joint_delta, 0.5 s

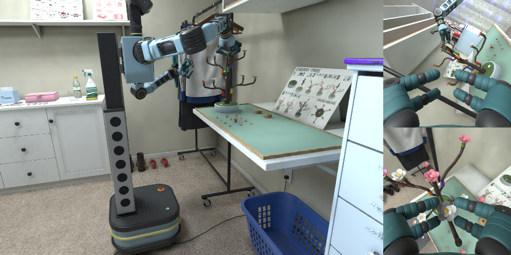R joints 100 59 -78 105 102 -63 87, 545 -141 1169, 45 55 -71, 77 -63 1, 21, tips 19 -19 109, 19 18 109, -19 19 109, -19 -19 109. L joints -9 17 24 121 115 -74 -39, 423 200 1091, 42 -89 18, -32 -33 -89, 20, tips 19 18 109, 19 -18 109, -19 -19 109, -19 19 109. Torso joints 705. Base. Camera -69 -1425 1168, 27 92 -29, 96 -29 -3

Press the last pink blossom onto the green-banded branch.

R465636537524602464340501t500500500i500501500m500500500r500500500 L500500500500499501500501t500501499i500500500m500500500r500500500 B500500500
